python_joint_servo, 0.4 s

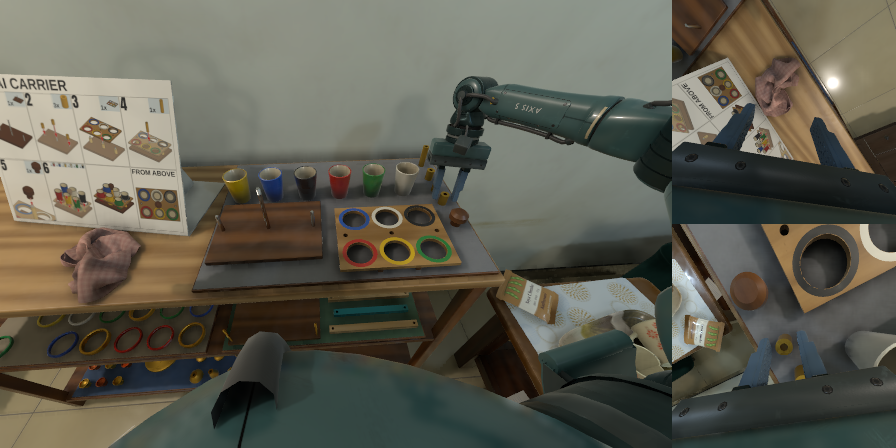R joints 95 55 -102 72 -75 94 -138, 490 -382 837, -22 11 -97, 43 90 0, 33. L joints 103 66 -72 96 -82 111 -119, 444 367 1036, 12 -6 -99, -48 87 -11, 70. Torso joints 282. Base. Head -14 46. Camera 107 -20 1212, 67 -17 -72, -25 -97 0
right.servo_j([1.658, 0.953, -1.776, 1.255, -1.314, 1.647, -2.413])
right.gripper.move(0.033)
left.servo_j([1.797, 1.152, -1.261, 1.668, -1.426, 1.940, -2.069])
left.gripper.move(0.070)
torso.move(0.282)
base.move(0.000, 0.000, 0.000)
head.move(-0.249, 0.801)

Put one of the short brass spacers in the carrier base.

right.servo_j([1.647, 0.951, -1.777, 1.250, -1.317, 1.635, -2.418])
right.gripper.move(0.000)
left.servo_j([1.796, 1.151, -1.262, 1.667, -1.426, 1.940, -2.069])
head.move(-0.247, 0.801)
